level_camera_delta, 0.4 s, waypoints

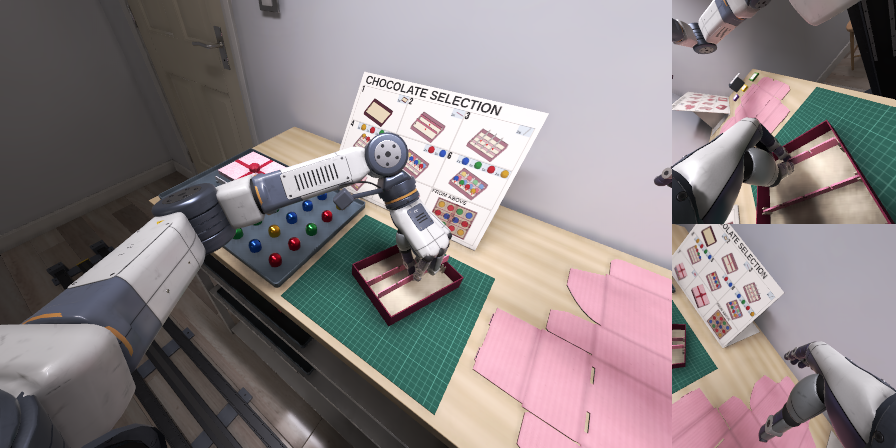R 420 211 245, 0 100 0, 27 0 96, 96, tips 15 -12 123, 21 106 124, 4 106 125, -13 107 122, -28 104 102. L 148 429 310, 11 99 -6, -57 11 81, 0, tips 15 -40 124, 16 -53 126, 6 -44 69, -10 -41 61, -22 -40 55. Base. Head 15 44. Camera 483, 0 70 72, 100 0 0

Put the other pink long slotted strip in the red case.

R500500500 L500511500497500506500t501494498i501505498m500500500r500500500l500500500 B500500500
